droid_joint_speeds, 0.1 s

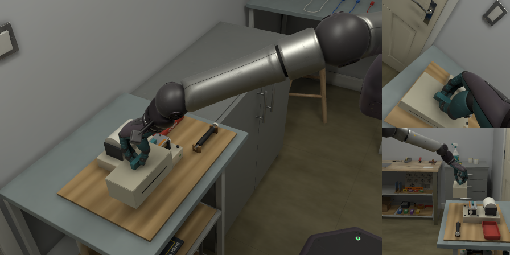R joints -71 78 -48 51 23 38 47, 560 523 1031, 1 0 -100, 100 6 1, 9, tips 15 34 124, 23 58 126, 6 58 126, -10 43 56, -22 42 51. Torso joints 883. Camera -15 1057 1732, 47 -63 -62, -82 -57 -5

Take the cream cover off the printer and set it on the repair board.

[0.04, 0.49, -0.06, -0.54, -0.04, 0.10, 0.42, 1.00, 0.000, 0.000, 0.000, 0.000, 0.000, 0.000, 0.000, 0.000, 0.000, 0.000, 0.000, 0.000, 0.000, 0.000, 0.000, 0.000]
